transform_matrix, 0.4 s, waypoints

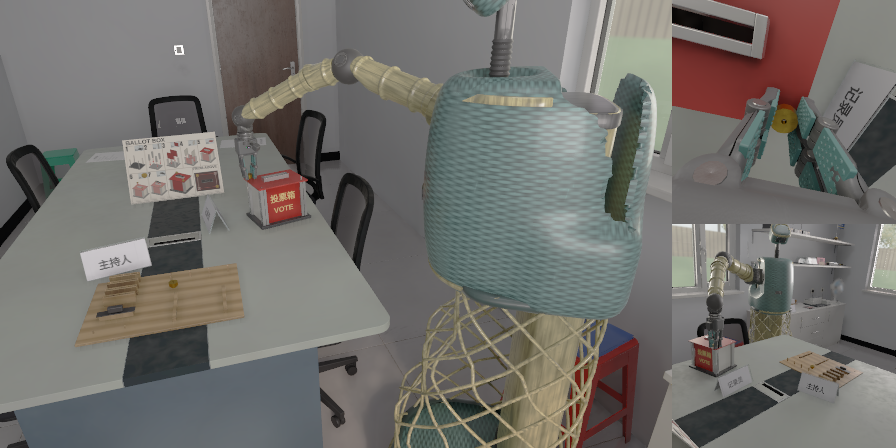R 944 -543 189, 1 -1 -100, 75 67 0, 22. Base. Camera 115 1123 780, 25 -88 -41, -97 -26 -3
matrix: -0.666 0.746 0.012 0.944 0.746 0.666 -0.009 -0.543 -0.015 0.003 -1.000 0.189; gripper: 0.022
base: 0.000 0.000 0.000

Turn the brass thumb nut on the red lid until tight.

matrix: 0.181 0.983 0.013 0.944 0.983 -0.181 0.003 -0.542 0.005 0.012 -1.000 0.188; gripper: 0.000
